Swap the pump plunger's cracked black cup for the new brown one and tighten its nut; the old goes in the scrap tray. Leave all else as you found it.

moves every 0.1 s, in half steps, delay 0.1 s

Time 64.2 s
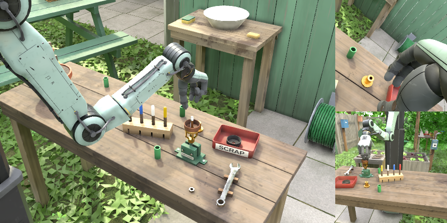C534 R523680530500600499556501583039t520527648i531585650m508585650r486549579e443651457

R530586557
R528586557i500501500
R528582554
R524576549m500499500
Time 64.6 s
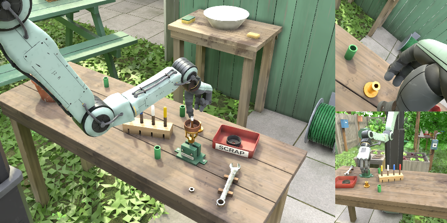C534 R529699543499600499556502583041t520526648i531586650m508586650r486549580e448647463

R519558538t500501500
R514540525
R508520511
R504506502
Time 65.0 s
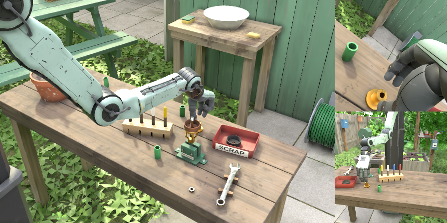C534 R533710551500600499556501583040t520527648i531586650m508585650r486549580e454643469

hold
R499502498
hold
hold
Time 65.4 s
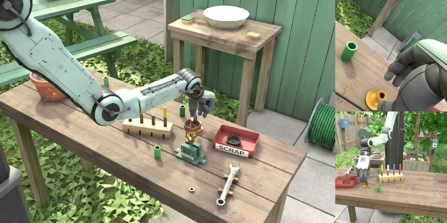C534 R533711551500600499556500583039t520527648i531586650m508585650r486549580e454643469

R500516500
R499532498503500500500i500499500m500499500
R499534498t500504500i500495500m500496500
R499528498m500496500
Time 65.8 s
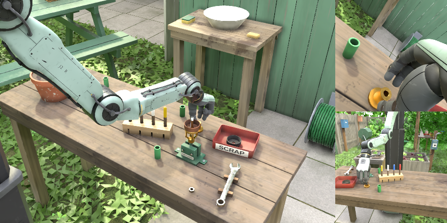C534 R533715551500600500556500583039t520527648i531585650m508585650r486549580e454643470

R500516500i500495500m500496500
Rt500503500i500495500m500496500
Rt499503500i500495500m500496500
Rt499503500i500495500m500495500
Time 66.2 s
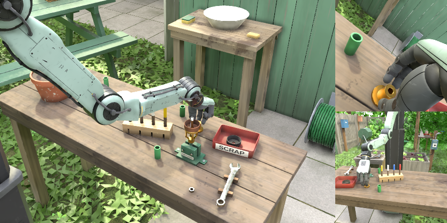C534 R533718551500600501556499583027t520532648i531578650m508578650r486549580e454642470

Rt500503500i500495500m500495500
Rt500504500i500495500m500495500
Ri500495500m500495500
Rt500499500i500495500m500495500
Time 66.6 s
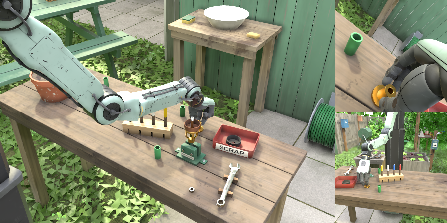C534 R533718551500600501556499583019t519535649i531573650m508573650r486549580e454642470

Rt500503499i499498499m500499499
Rt501512497i499496498m500497498r500500497
Rt502520495i499494498m499494497r500500496
Rt502520494i499492497m499492496
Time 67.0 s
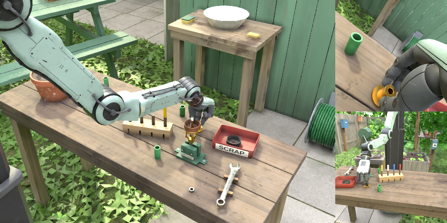C534 R533718551500600501556499583017t519536648i531571650m508572650r486549578e454642470

R500496500t501515496i499493498m499493497r500500497
R500480500t501512497r500500497
R499458498i498494498r500500497
R498434491t502513497i498493498r500501497
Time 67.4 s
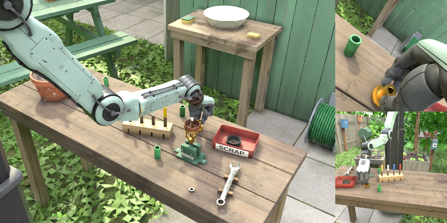C534 R533715551500600501556499583015t519537648i531571650m507572649r486549574e454643469

R498414484t502514496r500501497
R497406472t502516495i499492497m500492497r500501497
R493410460t502518495i498491497m500491497r500501497
R493414450r500501497
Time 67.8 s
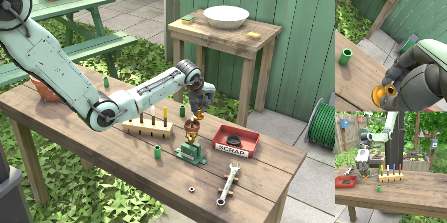C534 R532697546501600501556499583015t519537648i531571650m508572650r486550570e451645466

R491420444i498491497m500491496r500501498
R490424437r500501498
R487428432
R488432427
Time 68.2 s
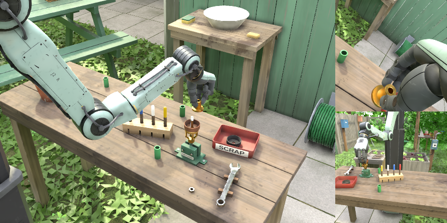C534 R530680533501600501556499583015t519537648i530571650m508572650r486551567e448648460

R488440424
R488448421
R488458424
R491470442
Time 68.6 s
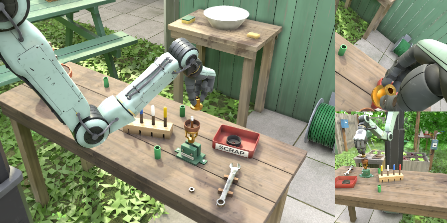C534 R527667516501600501556498583015t519537648i531571650m508572650r486551567e446650454

R494480462
R497492482
R499498496
hold
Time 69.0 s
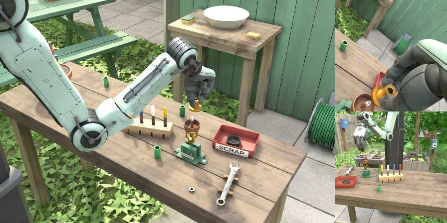C534 R525664509500600501556499583015t519537648i531571650m508572650r486551567e445651451

hold
R492514496
R482530493
R485536496499500498500
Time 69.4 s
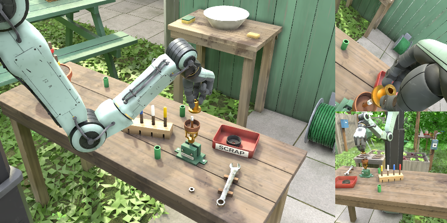C534 R524666509500600501556500583015t519537648i531571650m508572650r486551567e444651450

R493532498
R499524498
R500516500
R500508500
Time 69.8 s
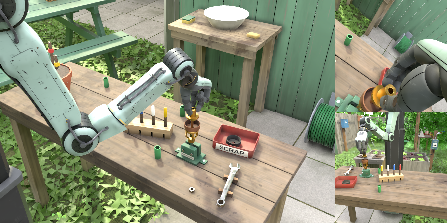C534 R523673508501600500556500583015t519537648i531571650m508572650r486551567e439653449

hold
hold
hold
R500510500
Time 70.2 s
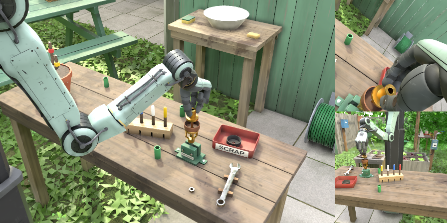C534 R523674508501600500556500583015t519537648i531571650m508572650r486551567e439653448

R500524500
R500534500
R499538498
R499532498
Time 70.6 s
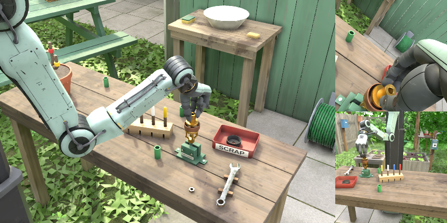C534 R523679508501600500556500583015t519537648i531571650m508572650r486551567e437653448

R500522500t501513496i499493498m500493497
R500510500t500504499i500498499m500498499
Rt500499500i500501500m500501500
hold
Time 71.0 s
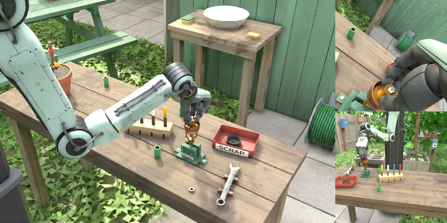C534 R523683508501600500556500583017t519536649i531571650m508573650r486551567e435654447

Ri500501500m500501500
Rt500499500i500501500m500501500
Rt500497500i500503500m500503500
Rt500493500i500509500m500508500r500499504
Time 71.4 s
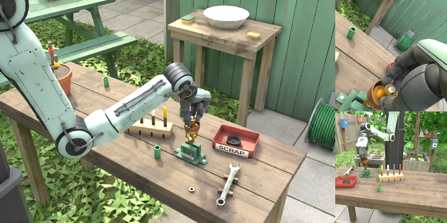C534 R523684508501600500556500583020t519535649i531573650m508574650r486551567e435654447

Rt500491500i500512500m500510500r500498506
Rm500508500r500499506
Rt500498500r500499507
Rr500499506
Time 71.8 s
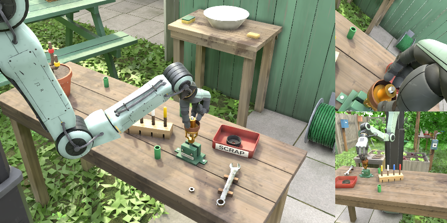C534 R523684508501600500556500583039t519526649i531585650m508585650r486550573e435654447

Rr500499505
hold
hold
Rr500500501
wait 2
R500486500
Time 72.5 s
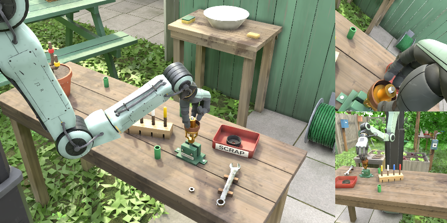C534 R523684508501600500556500583039t519527649i531585650m508585650r486549580e435654447

R500470500
R500462500
R500464500
R500478500
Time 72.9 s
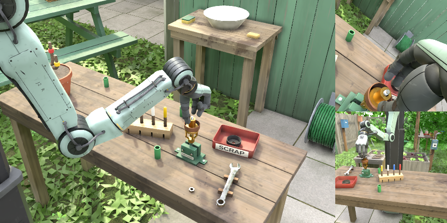C534 R523678508501600500556499583039t519527649i531585650m508585650r486549580e437654447

hold
hold
hold
Rt500496501i499506501m500496497
Rt500484502i496519502m498480484
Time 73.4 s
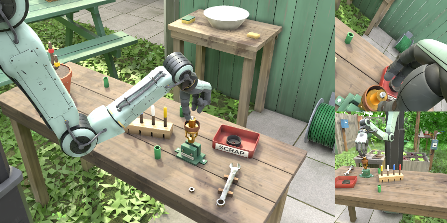C534 R523675508501600500556500583040t519527649i531586650m508585650r486549580e438653448

Rt500471501i494527501m499472465
Rt501468498i493527498m500474449
Rt501477497i493518497m502487463
Rt501487497i495512497m501496481
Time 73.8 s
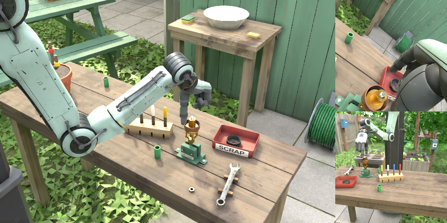C534 R523675508501600500556500583070t519495649i524616651m507553603r486549580e438653448

Rt500495499m500499493
Rm500501495
hold
hold
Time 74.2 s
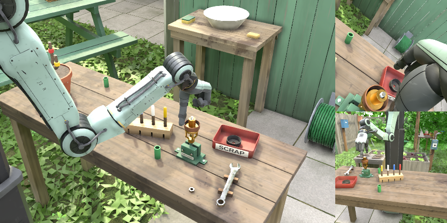C534 R523675508501600500556500583082t520487648i520625648m508552591r486549580e438653448

R500494483500492500500t500501500i500498500
R499490466500484500500t500505501i499495501
R501488444500476500500t500508501i499493501
R500492427498468501500t500510501i500491501
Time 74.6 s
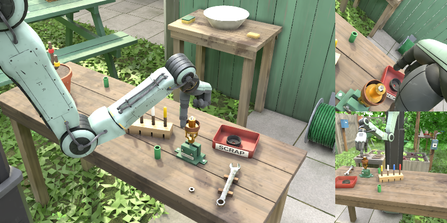C534 R523674501501600500546499589075t520492649i519620649m508553590r486549580e439653446

R500506420500466503500t500510500i500490501
R502524419500464503500t500510500i500490500
R501548422498466501500t500510500i500490500
R500566427498468501500t500509498i500489496
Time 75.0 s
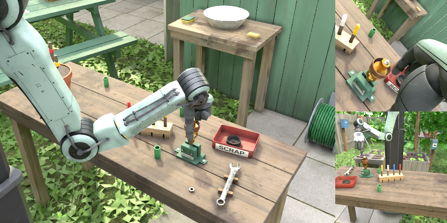C534 R523677485501600500524500597058t520504649i519608650m508553590r486549580e442653442

R499580436498472501500t500510493i500489491
R501586444498476501500t501511486i501490486
R500592450498478501500t502511482i502491484
R499592456499480498500t502508487i503491490
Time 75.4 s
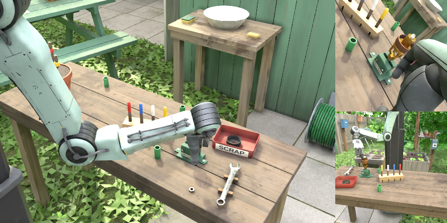C534 R523695471499600500503500600035t521518639i520593638m508553590r486549580e443653438

R499592466499486498500t501508493i502491495
R500588477497492500500t500507498i501494499
R500568490497494500500t500508500i500495500
R499544496499498498500t499496502i500499500m500500499
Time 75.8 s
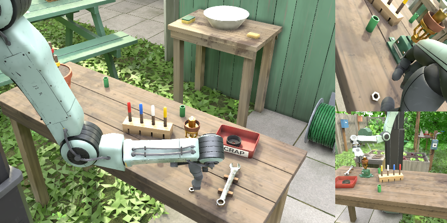C534 R523716465499600500493500600020t522528629i523583630m508553590r486549580e444652436

R499522498t501501499i501494499m500500497r500500498
Rt500500499i500498500m500499500r500499500
Rt500505499m500500501r500500501
Rt500501500i500499500r500500501
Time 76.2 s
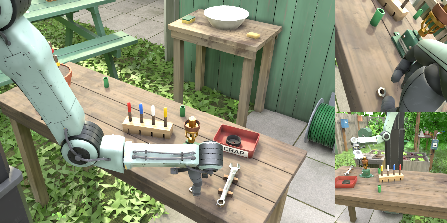C534 R523720464500600500493500600017t522530628i523579630m508552589r487548579e445652436

Ri500501500
R498502501500494500500i500501500
R498506501500488500500t500503499i500497499m500500498r500500498
R498508501500484500500t501506498i501494498m500499496r500500496
R498510504500482500500t501506498i501494498
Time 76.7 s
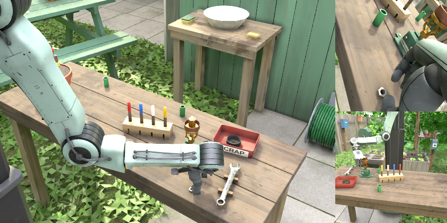C534 R522720465500600499489501599016t522531628i523579630m508553589r486548579e446651436

R498512504500482500500t500500501i500503501m500500502r500500502
R497516502500484500500i499501502
R498522501500490500500t499501502i500497502
R500524500500496500500t499504501i500496501
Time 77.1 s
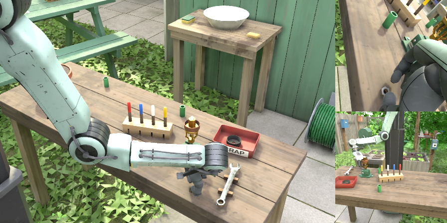C534 R522723465500600499476500597011t523534628i524577630m508552589r486548579e450650437

R498516501i501495500
Rt500504500i501495500
R500500500i501495500
Rt500502500i500495500
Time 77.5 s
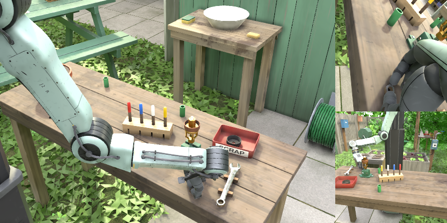C534 R522727465500600500474500596004t522538629i524571631m508552589r486548580e451650437

Rt500499499i500498499
Rt501502497i501496497m500500498r500500498
Rt501504497i501496497m500500496r500500496
Rt501507497i501494497
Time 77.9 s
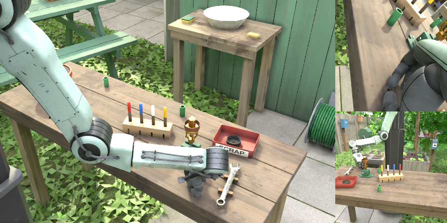C534 R522727465500600499474500597004t522538629i525568631m508552589r486548579e451650437

Rt501508497m500500496r500500496
Ri501493497m500500496r500500497
R500496500t501509497i501492497m500500496r500500497
R500478500m500500496r500501497
